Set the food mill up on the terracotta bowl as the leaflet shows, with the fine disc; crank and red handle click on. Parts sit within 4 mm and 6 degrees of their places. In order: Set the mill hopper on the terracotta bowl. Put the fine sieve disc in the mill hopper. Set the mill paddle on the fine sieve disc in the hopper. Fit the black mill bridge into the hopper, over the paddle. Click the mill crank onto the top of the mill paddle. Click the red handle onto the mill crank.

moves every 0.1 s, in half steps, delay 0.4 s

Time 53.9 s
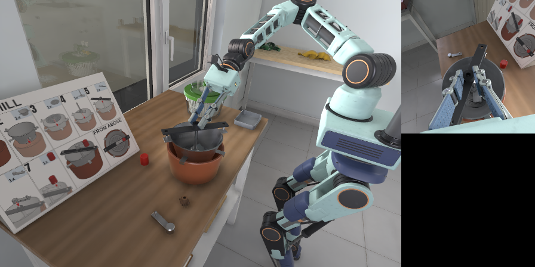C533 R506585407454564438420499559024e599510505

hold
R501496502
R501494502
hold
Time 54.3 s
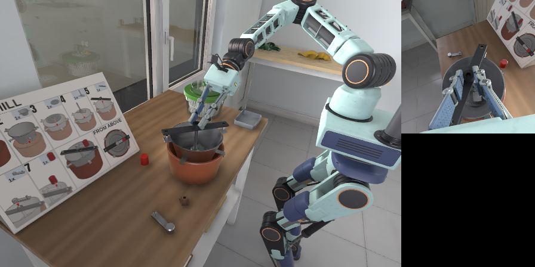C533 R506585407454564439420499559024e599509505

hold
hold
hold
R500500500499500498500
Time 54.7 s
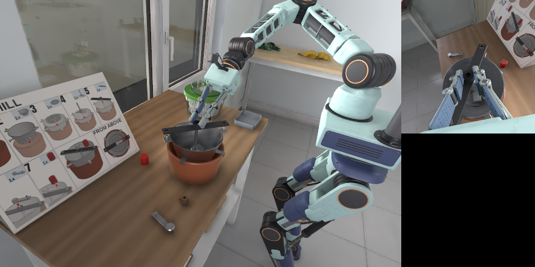C533 R507584408454564439420499559024e600509505

R500504500
R498506501
R500506500
R502508499
R500500500
hold
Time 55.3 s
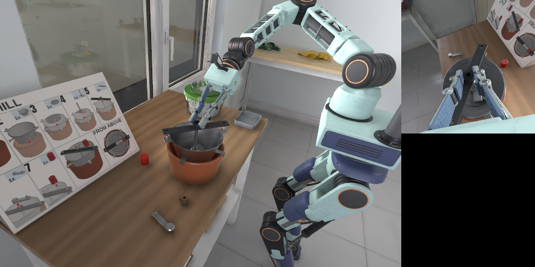C533 R507585408455564438420500559024e600510506

R500500500
hold
hold
hold
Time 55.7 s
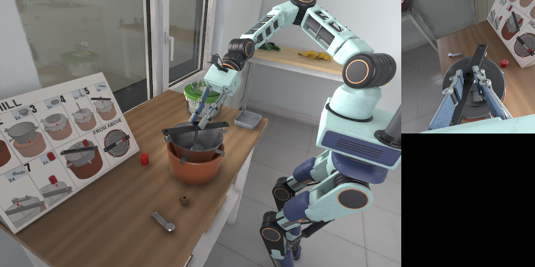C533 R507585408454564438420500559024e600510506

hold
R502496499
R502494499
hold
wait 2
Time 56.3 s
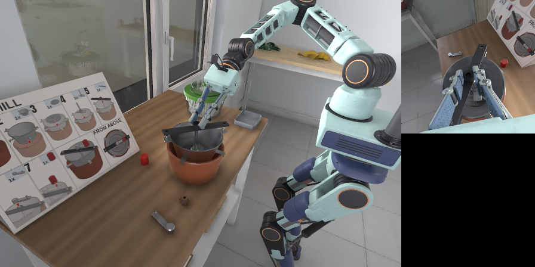C533 R507585408455564438420500559024e600510506

hold
R497500500503502500500
R497502500
R499506498
R501508502
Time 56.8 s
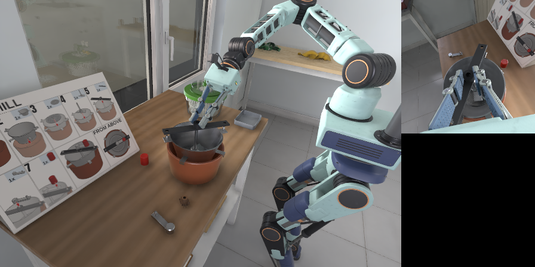C533 R507584407455564438420500559024e600510506

R501508502
R500500500500500500500
R501500502
R500500500
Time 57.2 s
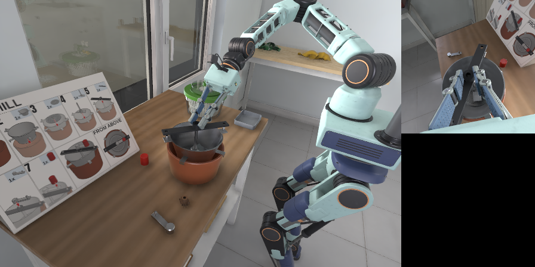C533 R506585407454565439420500560024e599508504

hold
hold
hold
R501496502
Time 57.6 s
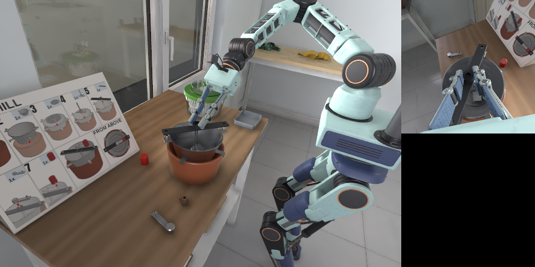C533 R507585408454565439420500560024e599508505

R501494502
hold
R500498500
hold
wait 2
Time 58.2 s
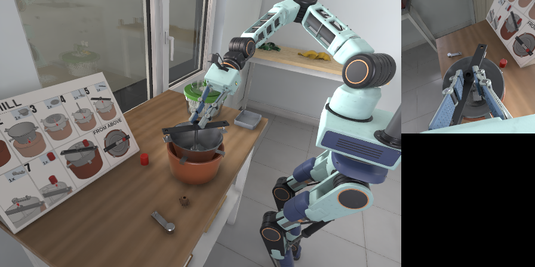C533 R507584408454565439420499560024e600508505

R500502500500498500500
R499504498
R499506498
R499506498
R501506502
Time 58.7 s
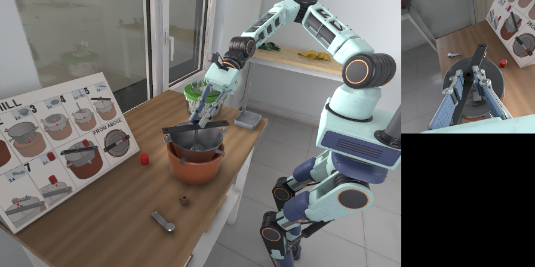C533 R507584408454565439420499560024e600508505

R503510503502500499500
R500500500500500500500
R500500500502500499500
hold
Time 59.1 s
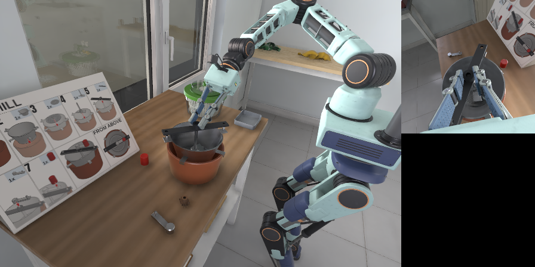C533 R506585407454564439420499559024e599509505

hold
hold
hold
R501496502
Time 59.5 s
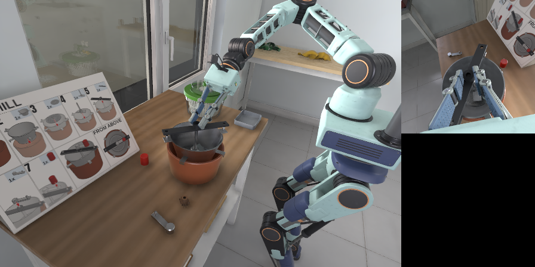C533 R507585407454565439420500559024e599509505

R501494502
hold
R500498500
hold
hold
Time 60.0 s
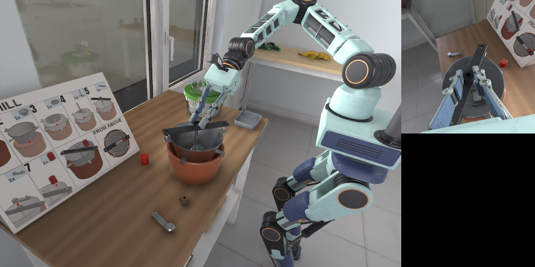C533 R507585408454565439420500560024e600509505

hold
R500502500
R499502498499500498500
R499504498
R500506500
R500508500
R502510499
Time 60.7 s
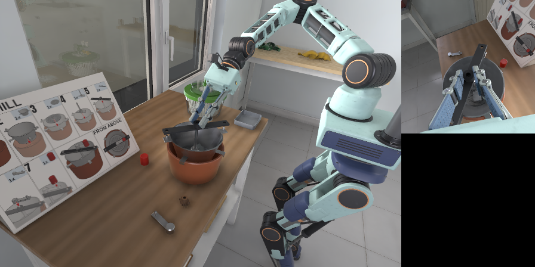C533 R507585408455565439420500560024e600509505

R500500500
hold
hold
hold
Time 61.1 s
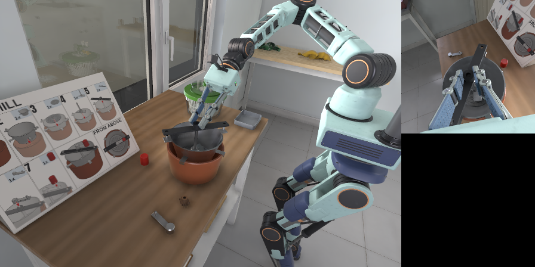C533 R507585407455564438420500560024e599510506

hold
hold
R502496499
R502494499
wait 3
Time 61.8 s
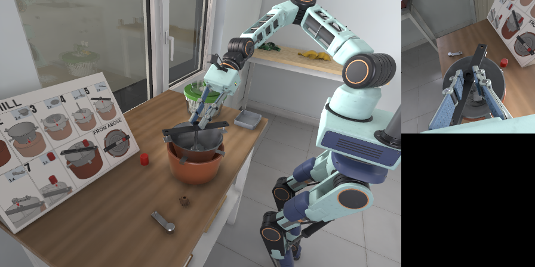C533 R507585407455565439420500560024e599510505

R498500501
R498500501501502502500
R498502501
R499504498
R500508500
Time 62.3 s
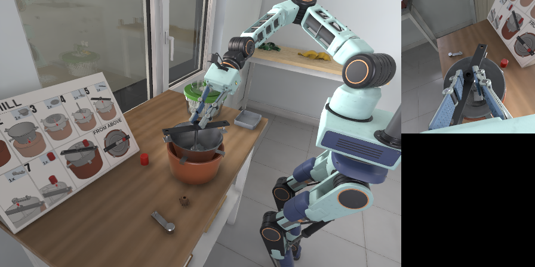C533 R507584407455565439420500560024e600509505

R501508502
R500500500
R500500500
hold
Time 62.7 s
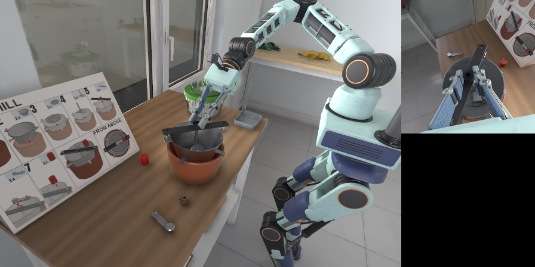C533 R506585407454565439420500560024e599508505

hold
hold
hold
R503496500
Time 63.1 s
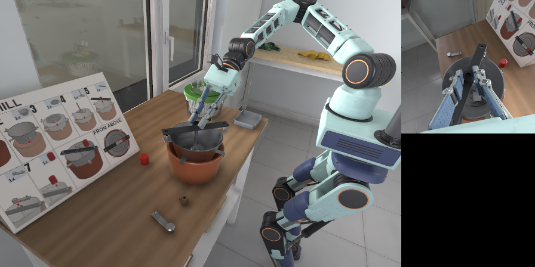C533 R506585407454565439420500560024e599508505

R502494499
R502496499
hold
hold
hold
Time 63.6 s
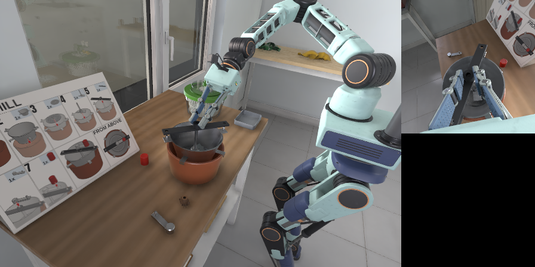C533 R507585407454565439420500560024e600508505

R500502500
R500504500
R500504500
R500504500
R500506500
R501508502
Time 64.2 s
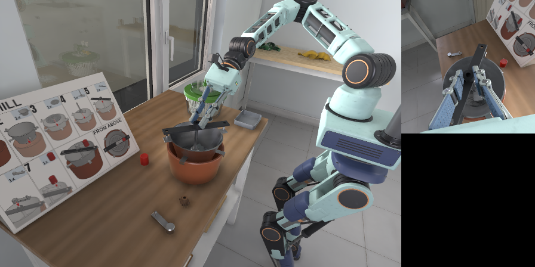C533 R507585407454565439420500560024e600508505

R500500500
R500500500
R500500500
hold
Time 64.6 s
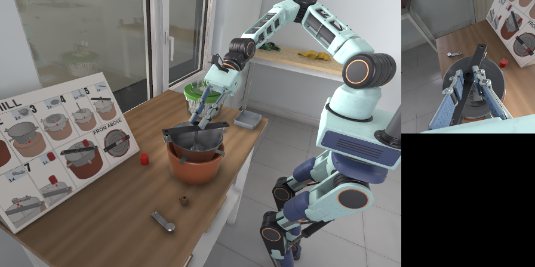C533 R507585407454564439420499560024e599508505

hold
hold
R500494500
R499490498
R499496498
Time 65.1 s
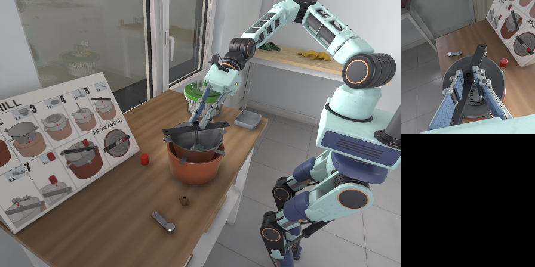C533 R507585407454565439420499560024e600508505

R499504498
hold
R500502500
hold
hold
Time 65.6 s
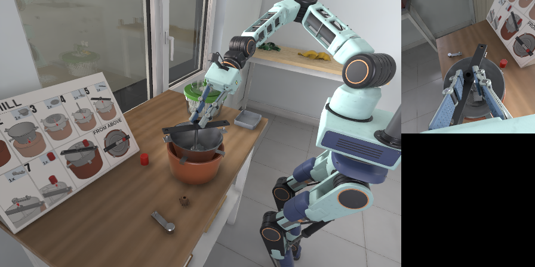C533 R507584407454565440420500560024e600508505

hold
R498500501
hold
R498502501
R500504500
R500506500
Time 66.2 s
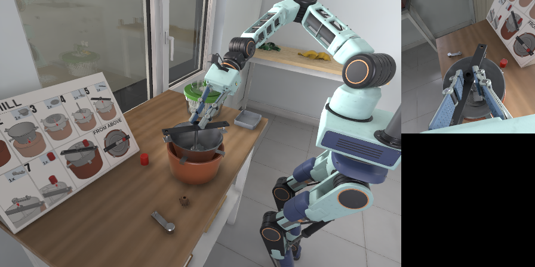C533 R507585407454565439420500560024e599508504

R500506500
R500500500
R499502498
hold
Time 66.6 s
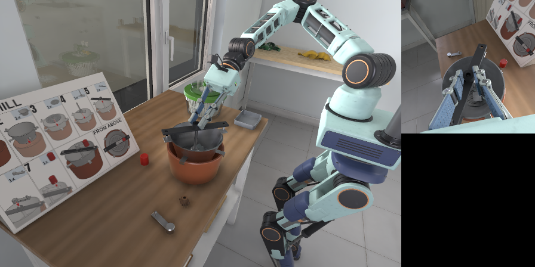C533 R506585407454565439420499560024e599508505

hold
hold
hold
R499492498
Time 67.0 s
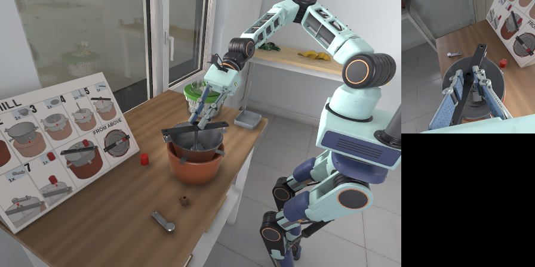C533 R506585407454565439420500560024e599508505

R499484498
hold
R500500500
R498506501
R500508500
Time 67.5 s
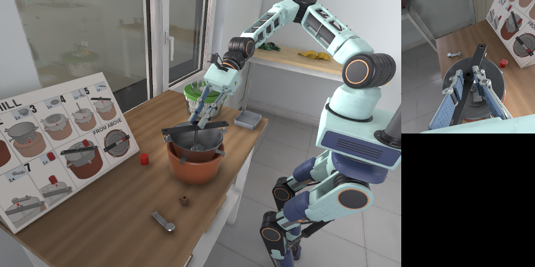C533 R506584407454565439420500560024e599508505

hold
hold
hold
R501494502
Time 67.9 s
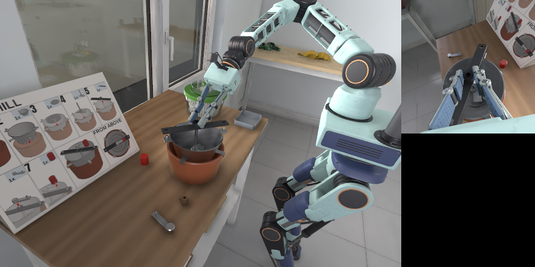C533 R506584407454565439420500560024e599508505

R501490502
R501496502
R500504500
R500508500
R500508500
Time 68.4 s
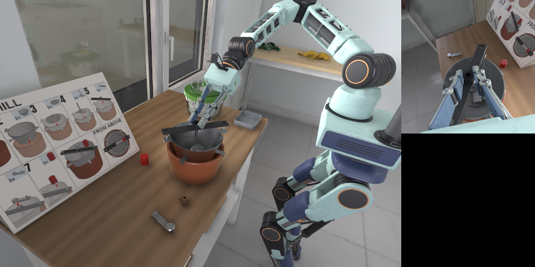C533 R506584407454565439420500560024e599508505

hold
hold
hold
R502500499
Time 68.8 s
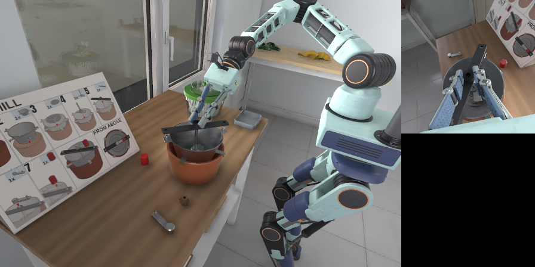C533 R506584407454565439420500560024e599508505

hold
hold
hold
R501502502
hold
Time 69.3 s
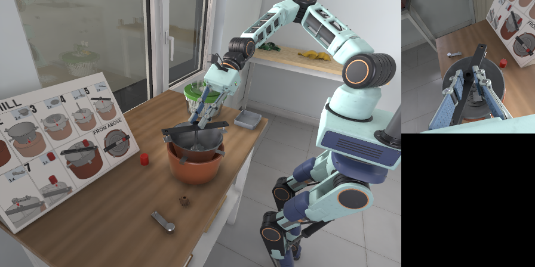C533 R506585407454565439420500560024e599508505

R500504500
R500506500
R500500500
hold
hold
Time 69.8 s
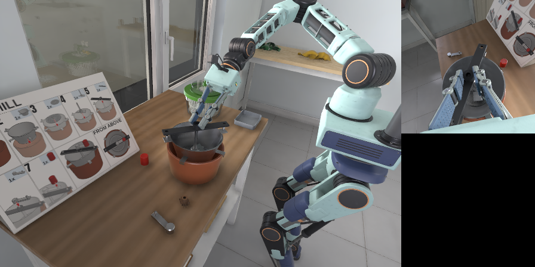C533 R507585407454565439420499560024e599508505

hold
hold
hold
hold
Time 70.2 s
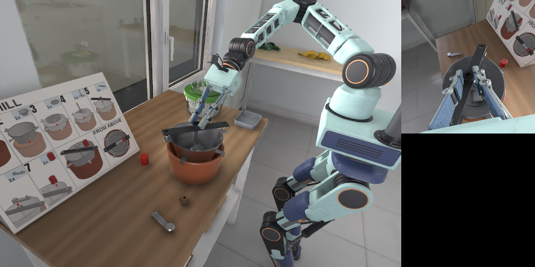C533 R507585407454565439420500560024e599508505

R500498500
R500492500
R500490500
hold
R499500498
R499504498
R500508500
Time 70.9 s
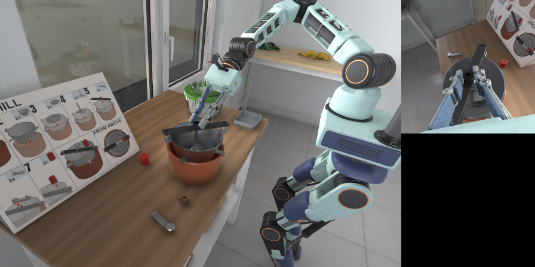C533 R507584407454565439420500560024e599508505

R501508502
R500508500
R500508500
hold
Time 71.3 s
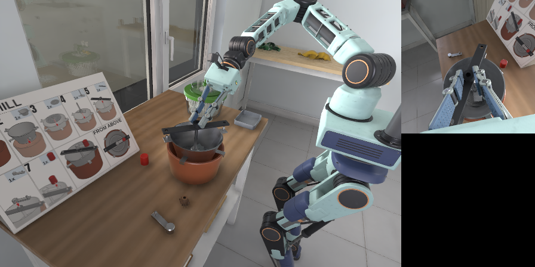C533 R506584407454565439420500560024e599508505

hold
R500500500
hold
hold
